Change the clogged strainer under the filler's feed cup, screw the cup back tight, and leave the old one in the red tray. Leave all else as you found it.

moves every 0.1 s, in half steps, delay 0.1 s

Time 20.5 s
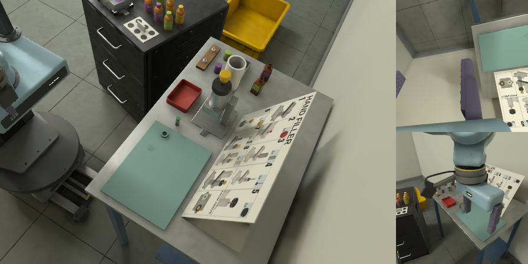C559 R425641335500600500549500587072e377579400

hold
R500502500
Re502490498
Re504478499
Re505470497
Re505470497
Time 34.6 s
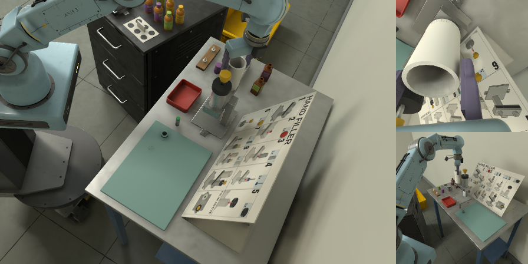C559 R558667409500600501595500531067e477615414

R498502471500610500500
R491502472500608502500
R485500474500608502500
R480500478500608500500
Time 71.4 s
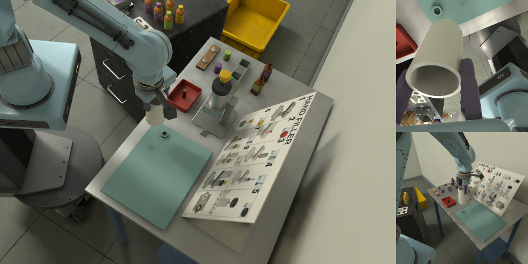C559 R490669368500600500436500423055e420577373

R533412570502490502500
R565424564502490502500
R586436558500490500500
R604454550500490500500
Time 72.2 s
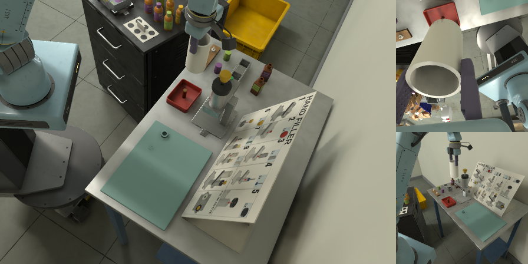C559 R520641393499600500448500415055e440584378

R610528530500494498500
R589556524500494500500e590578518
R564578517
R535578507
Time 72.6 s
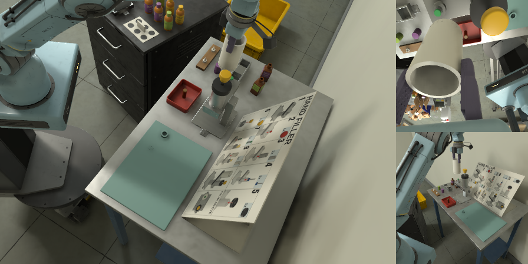C559 R543646400499600501452500412055e463600383

R512558502
R500540498
R500530498
hold
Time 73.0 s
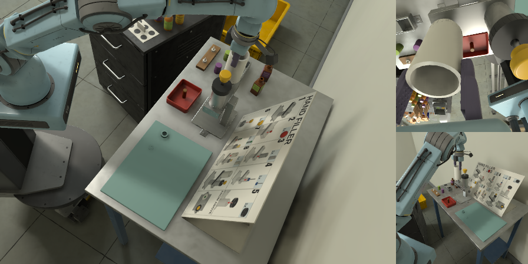C559 R547660401499600501452500412055e468606382

hold
R500500500
hold
R500502500
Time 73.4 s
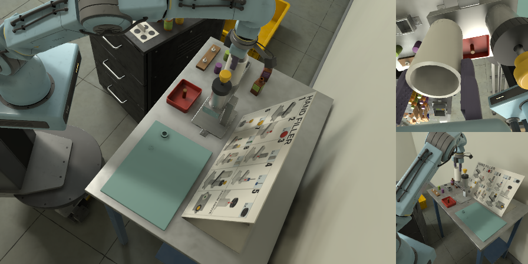C559 R548662401499600501452500412055e468607381

R500508500
R500514498498500500500
R500518498
R500516500
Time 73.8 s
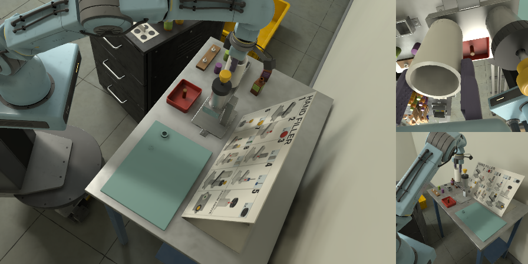C559 R548664400500600500452500412055e469607381

R500512500
R500510500
hold
R500504500
hold
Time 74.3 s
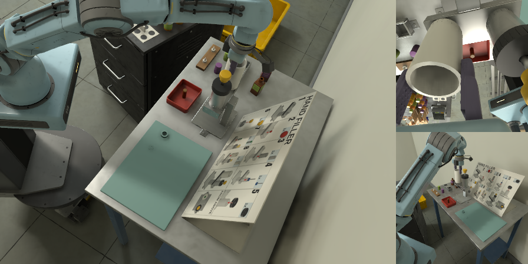C559 R548666400500600500452500412055e469608381

hold
R495504503500520500500
R491502506500546500500
R487502512500570500500
R487502516500586500500e492488509
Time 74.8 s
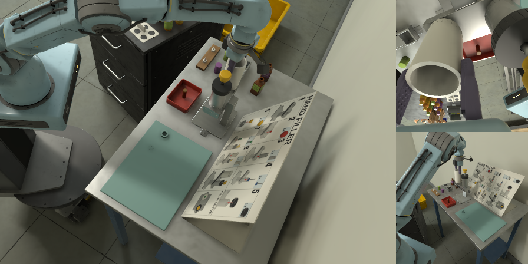C559 R546666401500600500434500425055e468606381

R488502520500594502500e493488513
R492502521500598502500
R495502524500598502500
R501502525500600502500
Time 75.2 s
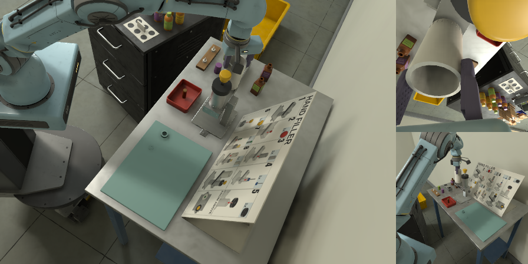C559 R544666405500600500401500486055e466603384

R505502524502602502500
R510502522502604502500
R514502521502606502500
R517502518502604502500
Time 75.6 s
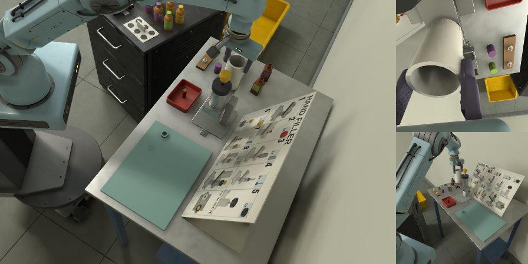C559 R545666410500600501420499559055e467602391

R522502515502608502500e518518524
R525502509504610503500
R525502505504610503500
R527502499504612503500
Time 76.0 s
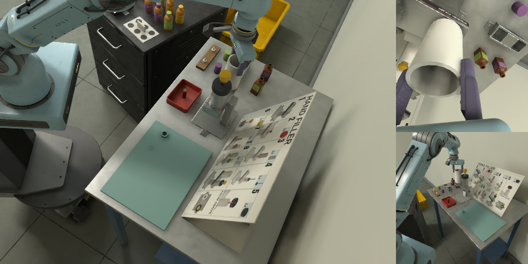C559 R550667413500600501488499599055e470605397

R526502493504612503500
R525502489504614501500
R522502484502614500500
R516502479502614500500
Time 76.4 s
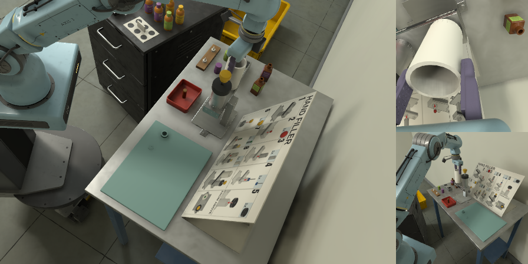C559 R555667412500600501566499575055e474609403

R513502476502614500500
R507502475502612500500
R501502474502612500500e500500498
R497502475500610500500e495492497
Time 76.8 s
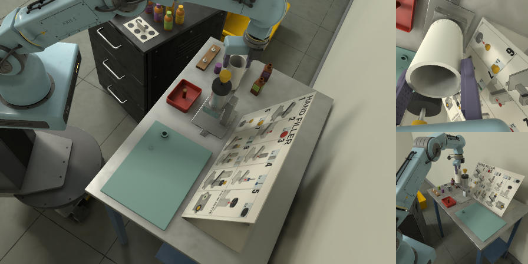C559 R558667406501600501600499499055e476612405

R493502476500606500500e491488502
R486504479500608500500
R484504480500608500500
R478504485500610502500
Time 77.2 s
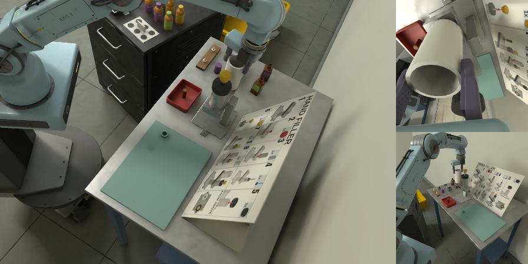C559 R556667401501600501569500427055e474610405

R478504489500608502500
R475504495500608502500
R476502499501606504500
R477504504501602504500
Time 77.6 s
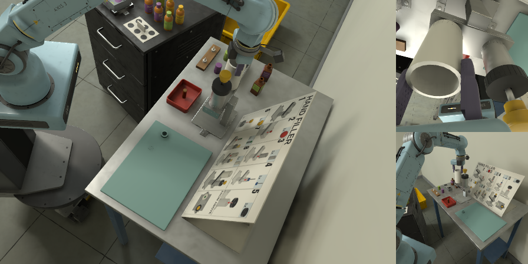C559 R550667400501600500494500400055e471605410

R480504506500586502500e493498545
R487502505500564502500e496506548
R493502503500532502500e501508527
hold
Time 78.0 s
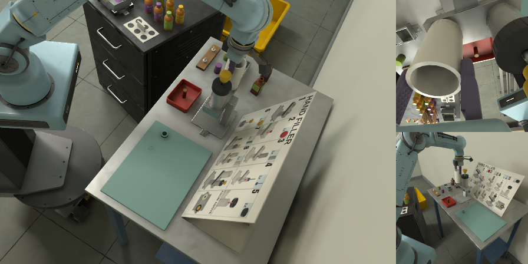C559 R547667401500600500442500419055e469605419

hold
hold
R503502496500486502512e505506503
R505502493500468502500
R513502488500436502500e511510484
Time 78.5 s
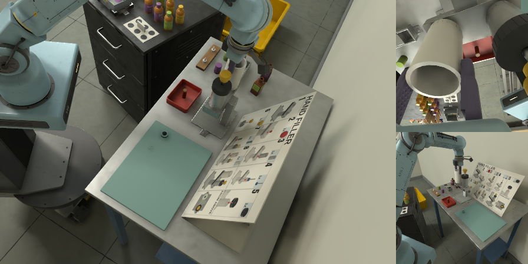C559 R547667401500600500444500417055e469605420

R521500488502408500500
R527498495502394500500
R529498500502392500500
R527500509502392500500
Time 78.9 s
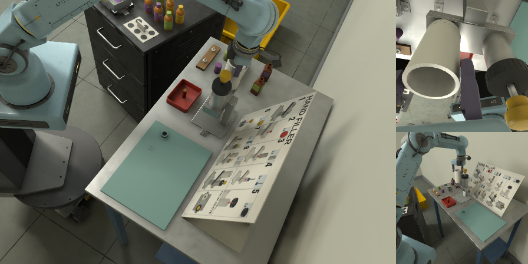C559 R551667398500600500501500400067e472608415

R526500513500394498500
R523500519500392498500
R518502522500392500500
R513500525500392500500
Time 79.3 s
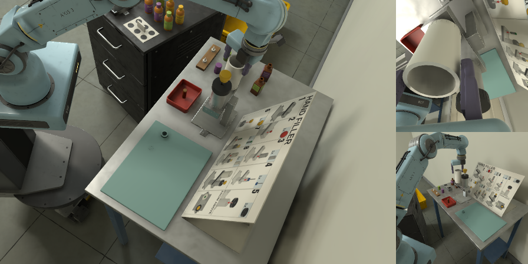C559 R556667401500600501574500432067e476612409

R509500526500392500500
R504500529500390500500
R498500530500392500500
R491498527500394498500
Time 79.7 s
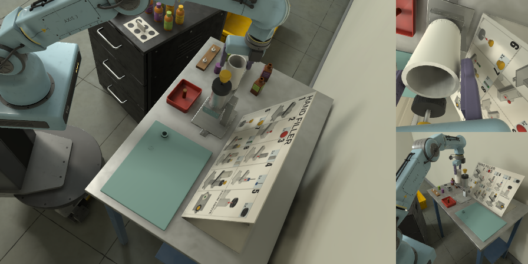C559 R559667407500600501600500508067e477614408

R485500524500394500500
R482500521500392500500
R478500520500392500500
R473500513500394500500
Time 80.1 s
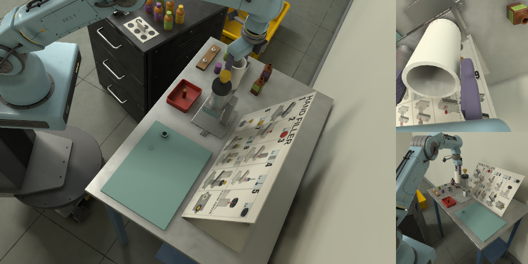C559 R556667412500600501562500578067e475610407

R472498507500394500500
R471498500500390500500
R471500494500392498500
R473500491500392498500e479478461
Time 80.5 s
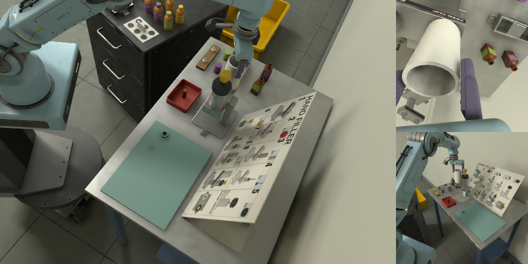C559 R551667414500600500497500600067e470604403

R475500485500392500500
R480500480500394500500
R484500476500398500500
R491500476500398500500
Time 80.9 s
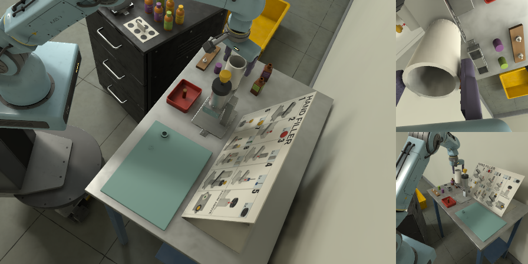C559 R545667412500600500425500566067e466600395

R495500474500398500500
R499500473500400500500
R504500472502400500500
R509502475502400500500e509522455
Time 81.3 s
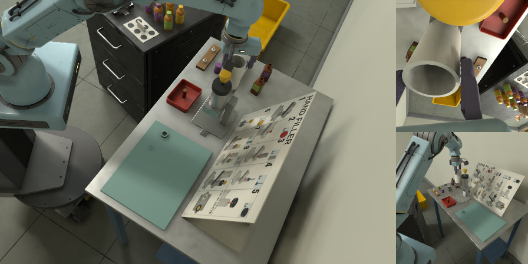C559 R543667406500600500401500486067e465600389

R515502478500398498500e517538438
R518500481500404498500e519542447
R519500486500416500500e520534473
R515500495500440500500
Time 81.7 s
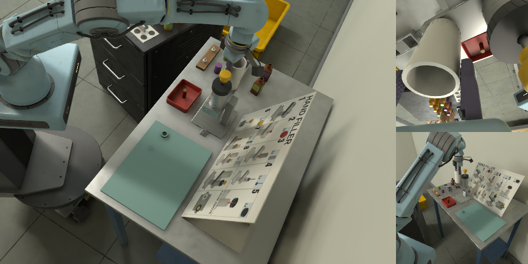C559 R546667401500600501437501422067e468607378

R508500500500470500500
R502500500
hold
hold
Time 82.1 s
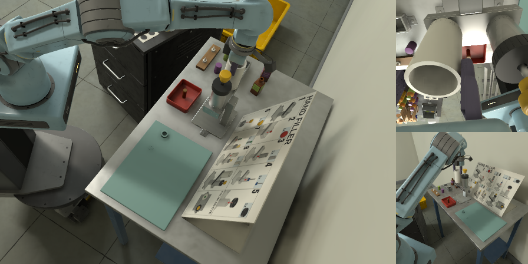C559 R548667400500600500461500408067e470610377

R500500502500508500477
R497500505500520500500
R490500510500548500500
R485500513500576500500
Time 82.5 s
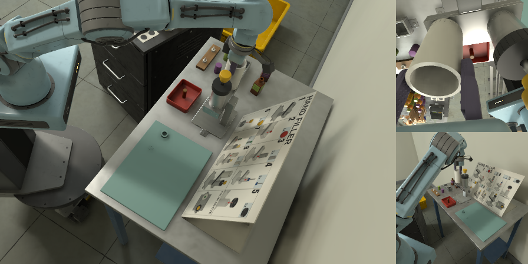C559 R548667400500600500455500411058e469609378

R484500517500594502500e485470534
R485500522500604502500e484460560
R491500525500606500500e486468558
R495500524500602502500
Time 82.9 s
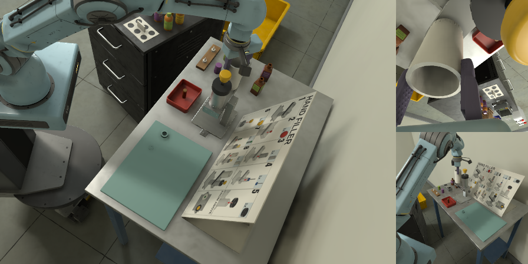C559 R544667404500600501406500467054e466603384

R499500524500602502500
R505500524500600502500
R510500522500602502500
R514500521500604502500
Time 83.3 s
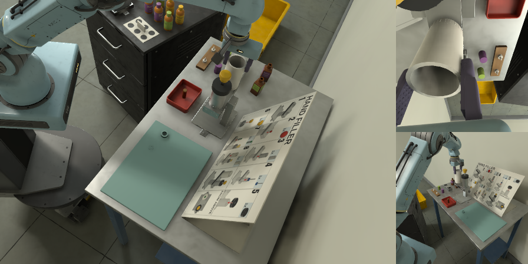C559 R545667409501600500409500541054e466601393

R517500518502606502500
R522500515502608502500
R525498509502610502500
R525498505502610502500
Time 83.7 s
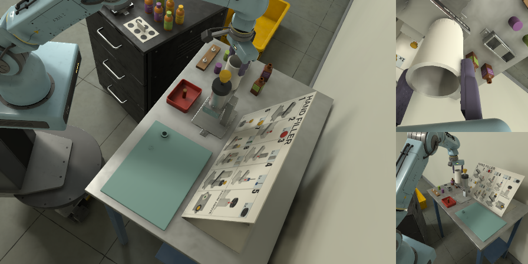C559 R548667413500600500467500594054e468603400

R527500499502612502500
R526500493502608500500
R525500489502610500500
R522500484502612500500
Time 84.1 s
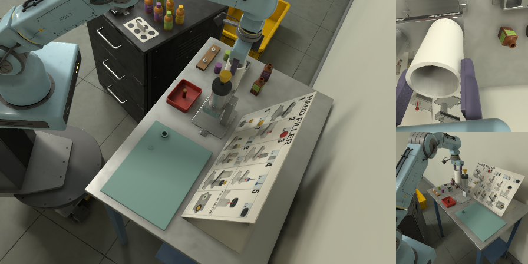C559 R554667412500600500548500588054e472608406

R516500479502612500500
R513500476502610500500
R507500475502612500500e507510497
R501500474500608500500e503502496
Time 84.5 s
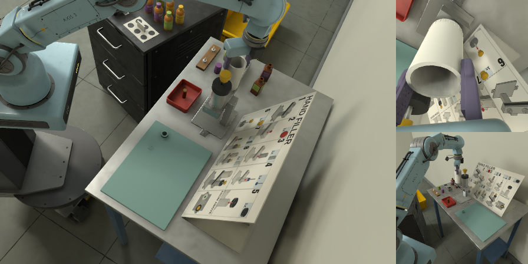C559 R557667408500600500597500523054e476613409

R497500473500610500500
R491500474500612500500
R486500477500612500500
R482500480500610500500
